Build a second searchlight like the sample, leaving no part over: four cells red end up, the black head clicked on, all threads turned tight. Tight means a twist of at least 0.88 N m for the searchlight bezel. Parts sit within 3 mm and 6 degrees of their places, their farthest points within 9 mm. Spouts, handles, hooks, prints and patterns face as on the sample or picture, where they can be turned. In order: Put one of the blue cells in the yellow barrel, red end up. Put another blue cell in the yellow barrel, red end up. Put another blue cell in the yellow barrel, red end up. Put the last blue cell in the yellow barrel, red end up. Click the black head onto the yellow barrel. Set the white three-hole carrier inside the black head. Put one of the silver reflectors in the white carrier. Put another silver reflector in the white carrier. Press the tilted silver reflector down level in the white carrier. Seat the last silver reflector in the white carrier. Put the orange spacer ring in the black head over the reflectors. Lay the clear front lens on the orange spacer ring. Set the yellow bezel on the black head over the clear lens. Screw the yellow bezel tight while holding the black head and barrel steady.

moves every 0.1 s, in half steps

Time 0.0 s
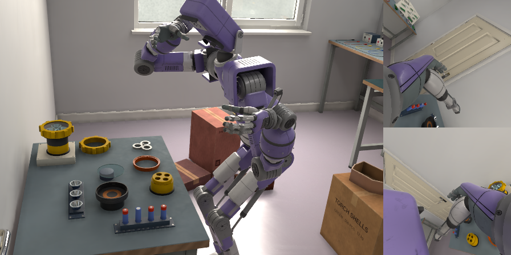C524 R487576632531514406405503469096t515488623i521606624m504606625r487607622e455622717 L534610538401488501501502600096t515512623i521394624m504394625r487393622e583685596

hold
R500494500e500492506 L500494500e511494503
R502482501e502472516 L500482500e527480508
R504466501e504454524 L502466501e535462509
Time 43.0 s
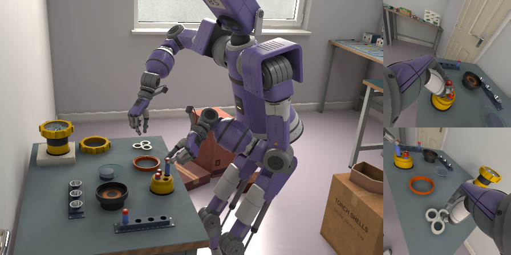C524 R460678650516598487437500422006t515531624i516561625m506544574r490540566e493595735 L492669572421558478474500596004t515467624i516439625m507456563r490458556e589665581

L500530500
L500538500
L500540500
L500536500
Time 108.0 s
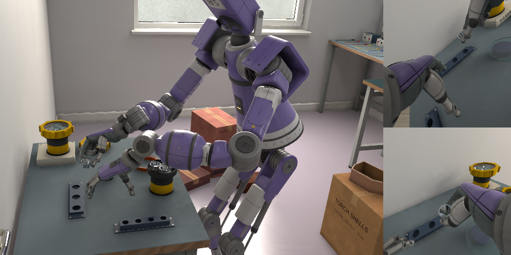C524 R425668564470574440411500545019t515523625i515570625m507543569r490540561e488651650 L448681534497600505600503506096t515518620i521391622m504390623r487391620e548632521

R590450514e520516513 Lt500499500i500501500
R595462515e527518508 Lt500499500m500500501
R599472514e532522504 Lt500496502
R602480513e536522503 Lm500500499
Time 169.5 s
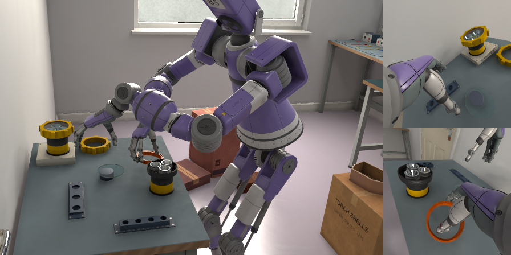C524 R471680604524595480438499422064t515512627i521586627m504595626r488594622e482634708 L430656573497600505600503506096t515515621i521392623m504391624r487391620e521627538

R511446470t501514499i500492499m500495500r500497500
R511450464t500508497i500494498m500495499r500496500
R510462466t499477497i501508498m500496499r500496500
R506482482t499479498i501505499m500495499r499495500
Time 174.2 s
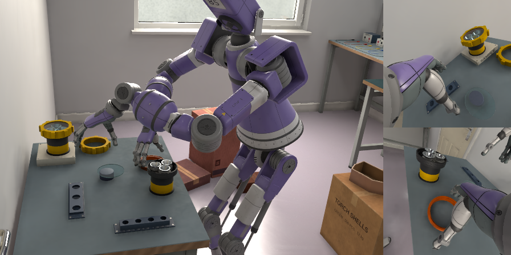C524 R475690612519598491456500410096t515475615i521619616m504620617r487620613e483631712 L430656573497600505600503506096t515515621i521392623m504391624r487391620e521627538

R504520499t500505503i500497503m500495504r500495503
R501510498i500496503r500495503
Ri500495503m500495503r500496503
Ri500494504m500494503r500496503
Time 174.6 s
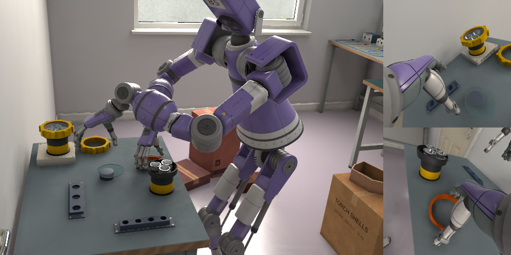C524 R475693612519598491456500410096t515479618i521615619m504615621r487615616e484632712 L430656573497600505600503506096t515515621i521392623m504391624r487391620e521627538

Rt500501501i500495503m500494503r500496503
Rt500502501i500495503m500495503r500495503
Rt500503502i500493504m500495503r500495503
Rt500504502i500499501m500495502r500495502
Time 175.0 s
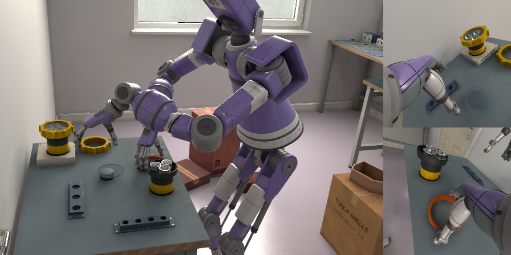C524 R475692612519598491456500410096t515482620i521609623m504608625r487609621e484632712 L430656573497600505600503506096t515515621i521392623m504391624r487391620e521627538

Rt500505503m500494501r500494501
Rt500505503i500501499m500494500r500495501
Rt500505502r500494500
R501502502500500500500t500506502m500494500r500494500
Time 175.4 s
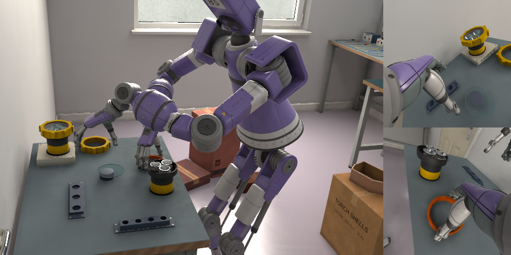C524 R475692612519598491456500410096t515486622i521609622m504604625r487603622e484632712 L430656573497600505600503506096t515515621i521392623m504391624r487391620e521627538

Rt500504501i500497501m500498501r500498500
Rt500508502i500494502m500496501
Rt500514503i500491503m500494501
Rt500514503
Rt499516504i500491504m500490501r500498500
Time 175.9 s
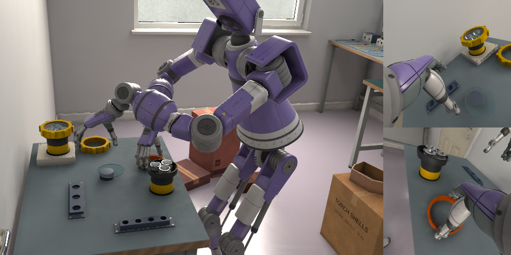C524 R475692612518598491456500410096t516490623i521606623m504605625r487601622e484632712 L430656573497600505600503506096t515515621i521392623m504391624r487391620e521627538

Rm500489501r500496500
Rt499511503i499494503m500493501r500498500
R500502500t500504501i500498500m500499500r500501500
Rt500501501i500501499m500502500r500503500
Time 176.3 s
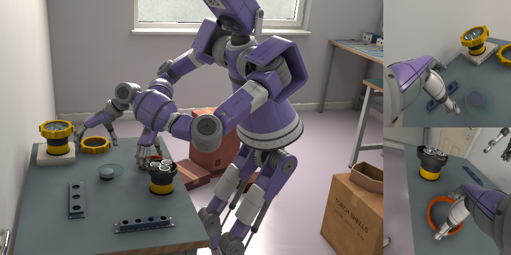C524 R475692612519598491456500410096t516487623i522606624m504603625r487600622e484632712 L430656573497600505600503506096t515515621i521392623m504391624r487391620e521627538

Rt500501500i500505497m500503499r500503500
Rt500501500i500503498m500504500r500503500
Rt501500500i500505497m500504499r500503500
Rt500496499i500507495m500505498r500508498
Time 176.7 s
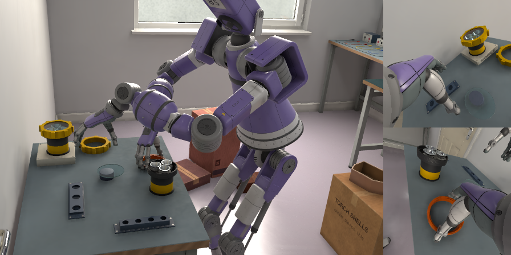C524 R475692612519598491456500410096t516485622i522607624m504608625r487603622e484632712 L430656573497600505600503506096t515515621i521392623m504391624r487391620e521627538

Rt499494497i499509493r500508498
Rt499495497i499509493
Rt499499499i500504498
Ri500499502
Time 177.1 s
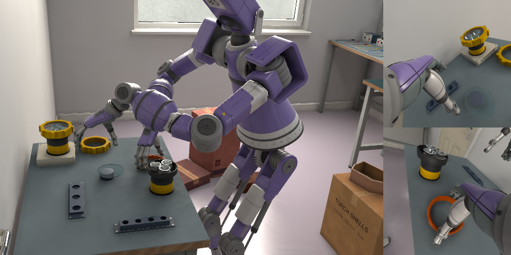C524 R475693612519598491456500410096t515480620i521617617m504611623r487611620e484632712 L430656573497600505600503506096t515515621i521392623m504391624r487391620e521627538

R500494500i500495504
R500488500t500501500i500494503
R499482498t500501500i500496502
R497480497498502501500t500504502i500496502m500496502r500495502
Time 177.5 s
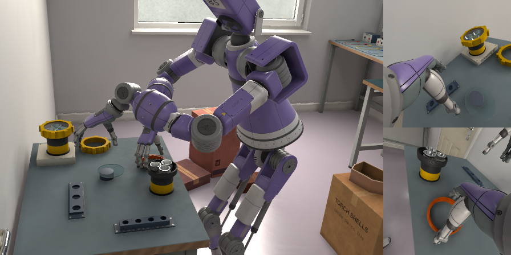C524 R475691612519598491456500410096t515482620i521611621m504611623r487611620e484631712 L429656573497600505600503506096t515515621i521392623m504391624r487391620e521627538

R494482493498504501500t500509504i500493504m500491503r500490502
R494486491501504502500t500511504i500489504m500488502r500487502
R493492487499504502500t500512503i500488503m500489501r500489500
R490496486498506501500t500509501i500491501m500488500r500488500
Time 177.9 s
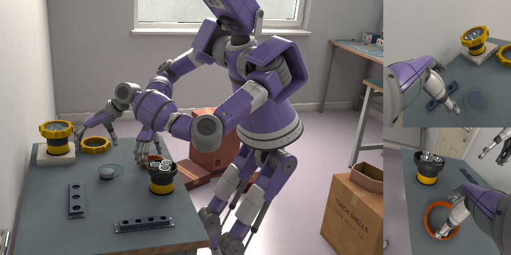C524 R474687610517598489453499412092t515493624i521600625m504600625r487599622e483632711 L430656573497600505600503506096t515515621i521392623m504391624r487391620e521627538

R489500488498506501500t500505500i500491500m500488500r500488500
R489498488498506501500t500506500i500489500m500488500r500487500
R490498486498506501500t500510500i500488500m500488500r500488500
R490498486498508501500t500511500i500489500m500488500r500488500
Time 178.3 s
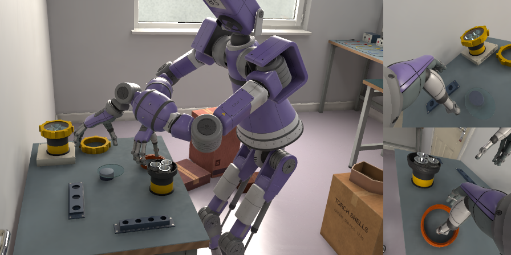C524 R472687607517598487449498414069t515502625i521587626m504585625r487583622e483633709 L430656573497600505600503506096t515515621i521392623m504391624r487391620e521627538

R490500486499508502500t500510500i500489500m500488500r500488500
R491500488499506502500t500509500i500488500m500488500r500488500
R490500486498506501500t500510500i500488500m500488500r500489500
R490498486498506501500t500510500i500488500m500495500r500495500
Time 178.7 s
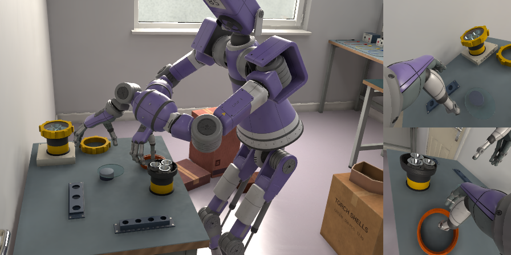C524 R470687605515598486445496416046t515513625i521575626m504572625r487571622e483636707 L430656573497600505600503506096t515515621i521392623m504391624r487391620e521627538

R491498488498506501500t500510500i500494500m500495500r500496500
R494498491t500511500i500495500m500497500
R497500495501502502500t500503499i500497499
R497500497501502502500t500507498i500494499m500496499
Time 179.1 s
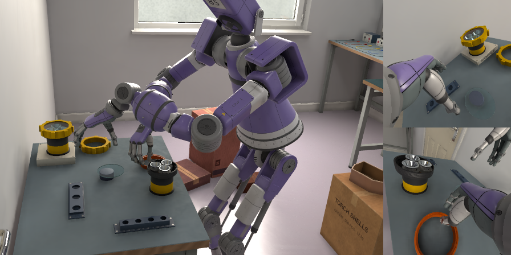C524 R468687602514598484442495419025t515526625i521565625m504565625r487565622e483637705 L430656573497600505600503506096t515515621i521392623m504391624r487391620e521627538

Rt500504500i500499500m500499500
R499500498t500506499i500498499m500499499
Rt500499501i500502501m500501501
Rt500500501m500501500
